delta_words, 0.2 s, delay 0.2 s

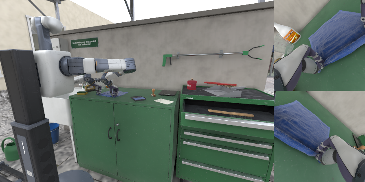R -243 324 1255, 2 100 3, 51 -4 86, 0, tips 14 40 124, 22 54 125, 4 53 125, -13 48 121, -27 50 109. L -416 323 1355, 3 100 3, -51 4 -86, 0, tips 16 -38 125, 21 -53 126, 8 -51 125, -12 -47 122, -28 -49 109. Base. Camera 340, 0 22 98, 100 2 0

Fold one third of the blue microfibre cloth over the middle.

R right 4 up 20 away 3 tipnear 4 tipleft 2t506537478i497480490m501488494r500500500l500500500 L right 1 up 19 away 4 tipnear 4 tipleft 3t504458476i498524489m497511494r500499500l500499500
